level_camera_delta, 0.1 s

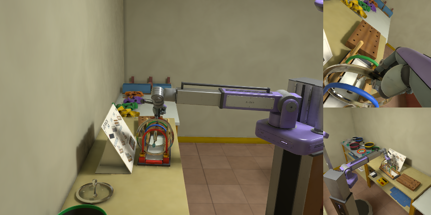R -15 612 1744, 1 100 7, 10 -7 99, 0, tips 14 44 120, 24 57 122, 6 58 122, -8 28 64, -17 31 56. Base. Camera 1659, 1 29 96, 100 -2 0

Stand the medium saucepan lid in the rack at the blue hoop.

R501502500500500500500t502512494i498494498m500495498r500500498l501500501
